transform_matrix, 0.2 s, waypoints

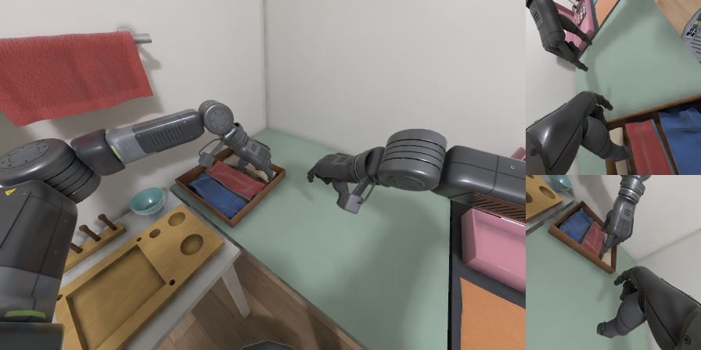R 515 -66 921, 24 -5 -97, 64 76 12, 55, tips 15 -1 124, 15 94 125, 6 44 74, -10 40 66, -21 39 59. L 578 137 894, 35 14 -93, 8 98 18, 55, tips 15 1 125, 15 -94 125, 6 -44 74, -10 -40 66, -22 -39 60. Base. Head 12 32. Camera 171 19 1262, 73 17 -66, 20 -98 -4
right matrix: -0.731 0.640 0.237 0.515 0.649 0.759 -0.050 -0.066 -0.211 0.117 -0.970 0.921; gripper: 0.055; thumb: 0.015 -0.001 0.124; index: 0.015 0.094 0.125; middle: 0.006 0.044 0.074; ring: -0.010 0.040 0.066; little: -0.021 0.039 0.059
left matrix: -0.934 0.081 0.348 0.578 0.138 0.980 0.142 0.137 -0.329 0.181 -0.927 0.894; gripper: 0.055; thumb: 0.015 0.001 0.125; index: 0.015 -0.094 0.125; middle: 0.006 -0.044 0.074; ring: -0.010 -0.040 0.066; little: -0.022 -0.039 0.060
base: 0.000 0.000 0.000
head: 0.202 0.550

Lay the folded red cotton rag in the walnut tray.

right matrix: -0.710 0.668 0.224 0.500 0.676 0.736 -0.051 -0.102 -0.199 0.115 -0.973 0.925; index: 0.015 0.095 0.125; little: -0.022 0.039 0.059
left matrix: -0.949 0.025 0.315 0.566 0.064 0.991 0.116 0.109 -0.309 0.130 -0.942 0.905; gripper: 0.054
